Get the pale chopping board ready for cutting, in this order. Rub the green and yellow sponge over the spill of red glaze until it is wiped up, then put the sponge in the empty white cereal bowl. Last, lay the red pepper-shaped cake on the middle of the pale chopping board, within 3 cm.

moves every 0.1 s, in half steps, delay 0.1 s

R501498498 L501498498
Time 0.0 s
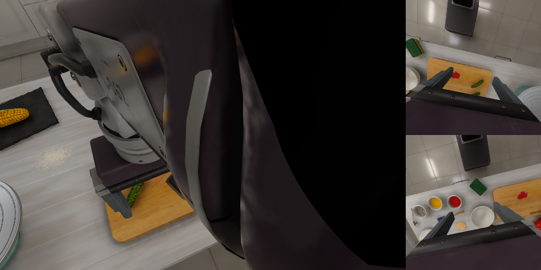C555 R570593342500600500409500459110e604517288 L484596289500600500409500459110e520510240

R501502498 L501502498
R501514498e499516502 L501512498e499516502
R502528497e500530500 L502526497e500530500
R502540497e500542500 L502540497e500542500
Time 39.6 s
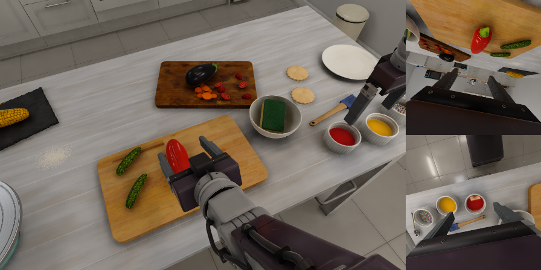C555 R599626354500600500409500459110e616551294 L486619324460547579411500455084e531537234

hold
hold
hold
hold
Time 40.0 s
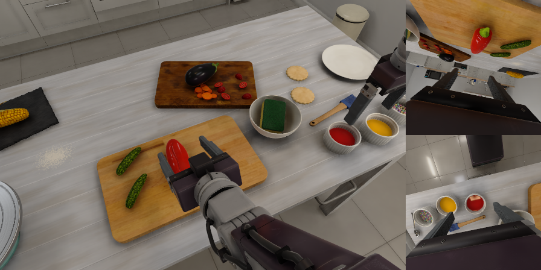C555 R599626354500600500409500459110e616551294 L486619324460547579411500455084e531538234

hold
hold
hold
hold
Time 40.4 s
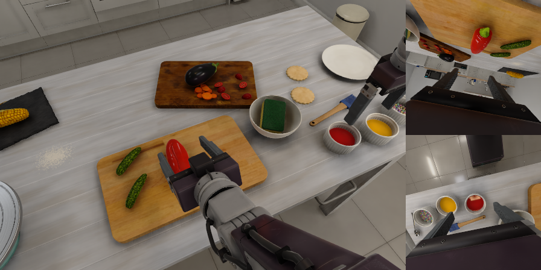C555 R599626354500600500409500459110e616551294 L486619324460547579411500455084e531538234

hold
hold
hold
hold
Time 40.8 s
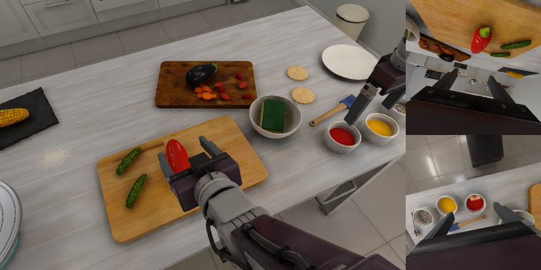C555 R599626354500600500409500459110e616551294 L486619324460547579411500455084e531538234

done
